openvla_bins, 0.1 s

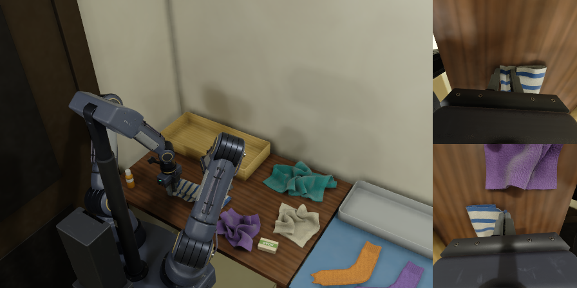R -9 246 1842, 5 78 62, -57 54 -62, 2. L -191 204 1941, 6 78 62, 57 -54 62, 21. Base. Camera 1376, -5 -78 -63

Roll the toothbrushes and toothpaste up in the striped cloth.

128 128 128 128 128 128 0 128 128 128 128 128 128 32 128 128 128
